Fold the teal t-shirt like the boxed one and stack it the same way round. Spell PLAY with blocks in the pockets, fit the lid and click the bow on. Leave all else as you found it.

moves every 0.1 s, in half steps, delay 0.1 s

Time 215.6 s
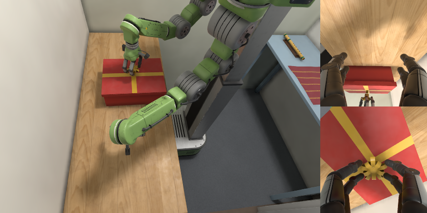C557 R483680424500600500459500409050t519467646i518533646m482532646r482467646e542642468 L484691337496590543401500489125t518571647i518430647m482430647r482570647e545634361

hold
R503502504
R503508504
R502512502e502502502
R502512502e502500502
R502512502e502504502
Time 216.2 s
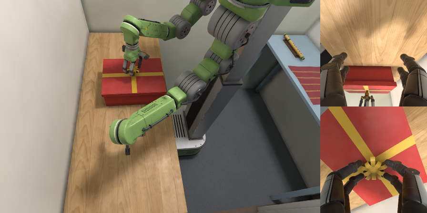C557 R483682424500600500459500409050t519467646i518533646m482532646r482467646e542642468 L484691337496590543401500489125t518571647i518430647m482430647r482570647e545634361

R502514502e500506502
R500510502
R500508502
R502506502
R502506502
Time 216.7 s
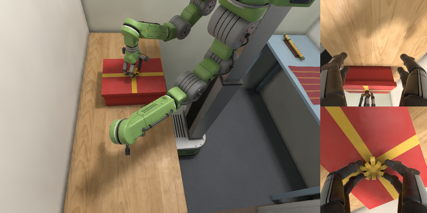C557 R483685424500600500459500409050t519467646i518533646m482532646r482467646e542643469 L484691337496590543401500489125t518571647i518430647m482430647r482570647e545634361

R502506502
R502508502
hold
R500508502
hold
hold
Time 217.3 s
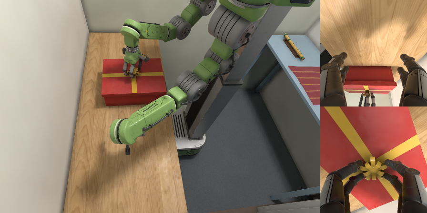C557 R483685424500600500459500409050t519467646i518533646m482532646r482467646e542644469 L484691337495590543401500489125t518571647i518430647m482430647r482570647e545634361

R502504502
R502502502
R502500502
R502496502
R502496502
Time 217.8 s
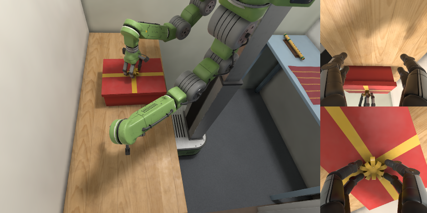C557 R483685424500600500459500409050t519467646i518533646m482532646r482467646e542644469 L484691337496590543401500489125t518571647i518430647m482430647r482570647e545634361

R502494502
hold
hold
hold
R500502502
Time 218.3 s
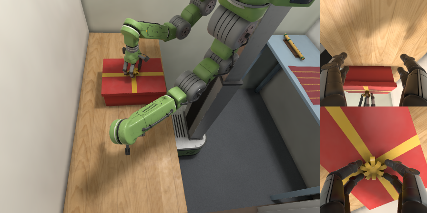C557 R483685424500600500459500409050t519467646i518533646m482532646r482467646e542643469 L484691337496590543401500489125t518571647i518430647m482430647r482570647e545634361

R500504502
R502504502t499516496i501477494m501478494r501523494
Ri501477494m501478494r501523494
Ri501477494m501478494r501523494
R500502502i501477494m501478494r501523494
Ri501477494m501478494r501523494
Ri501477494m501478494r501523494
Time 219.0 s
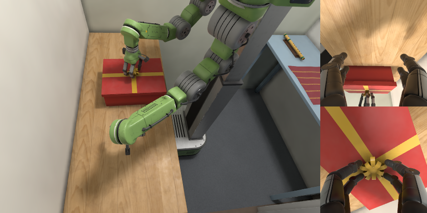C557 R483685424500600500459500409050t519467646i518533646m482532646r482467646e542644469 L484691337496590543401500489125t518571647i518430647m482430647r482570647e545634361

Ri501477494m501478494r501523494
Ri501477494m501478494r501523494
R502500502t499512497i501483496m501483496r501517496
Rt500504499i500494499m500494499r500506499
Rt500499500i500501500m500501500r500499500
Rt500499500i500501500m500501500r500499500
Rt500499500i500502500m500502500r500499500
Rt500498500i500502500m500502500r500498500
Rt500494500i500506500m500507500r500494500
